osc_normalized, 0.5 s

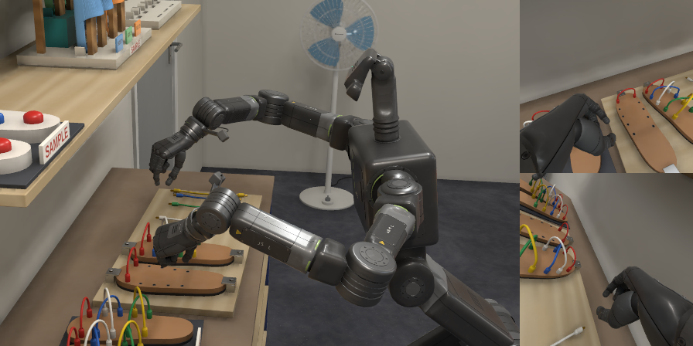R 615 -109 150, 26 5 -96, 77 60 24, 10, tips 15 29 124, 15 64 125, 7 43 75, -10 41 66, -22 39 59. L 555 323 151, -7 -47 -88, -99 15 0, 9, tips 15 -29 124, 15 -64 125, 6 -43 74, -10 -40 66, -22 -39 59. Base. Camera 469 1746 911, -6 -93 -37, -100 5 3

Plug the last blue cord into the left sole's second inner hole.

[-0.093, -0.467, -0.204, -0.305, -0.223, 0.403, 0.80, 0.000, 0.000, 0.000, 0.000, 0.000, 0.000, 0.000, 0.000, 0.000, 0.000, 0.000, 0.000, 0.000, 0.000, 0.000, -0.002, -0.002, 0.002, 0.000, 0.000, 0.000, 0.81, 0.000, 0.000, 0.000, 0.000, 0.000, 0.000, 0.000, 0.000, 0.000, 0.000, 0.000, 0.000, 0.000, 0.000, 0.000, 0.000, 0.000, 0.000]
